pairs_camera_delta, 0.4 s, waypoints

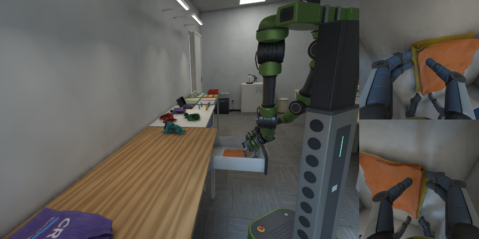R 580 254 1708, -19 94 29, 98 21 -1, 27, tips 0 -23 145, 12 21 147, -12 21 147. L 541 298 1558, -16 89 42, -88 -32 35, 27, tips 0 23 145, 12 -21 146, -12 -21 146. Base. Camera 1411, -6 -96 -27

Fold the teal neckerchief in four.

R: position x=+13 y=-2 z=-4 rotation rx=-1.1 ry=+1.0 rz=-3.7 grip=-1 thumb thumb_x=+0 thumb_y=+0 thumb_z=+0 index index_x=+0 index_y=+0 index_z=+0 middle middle_x=+0 middle_y=+0 middle_z=+0 | L: position x=+14 y=-2 z=-5 rotation rx=-1.2 ry=+1.2 rz=-3.5 grip=-1 thumb thumb_x=+0 thumb_y=+0 thumb_z=+0 index index_x=+0 index_y=+0 index_z=+0 middle middle_x=+0 middle_y=+0 middle_z=+0 | base forward=+0 left=+0 turn_left=+0.0
